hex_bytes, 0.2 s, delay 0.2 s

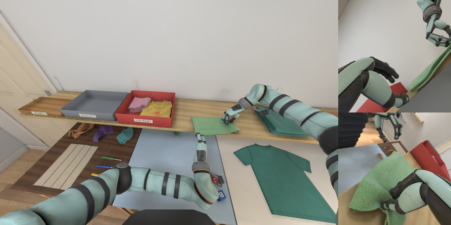R 317 444 431, 0 100 0, -100 0 -3, 3, tips 14 26 105, 18 42 106, 7 43 105. L 135 443 313, 4 48 88, -2 88 -48, 36, tips 13 -15 104, 17 -64 105, 4 -64 105. Base. Head 0 40. Camera 793, 0 65 76, 100 0 0

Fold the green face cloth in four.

80482878E861806800FFF8008008008008008008008008008008008008008008008E0800800800800800800800800800800800800800800
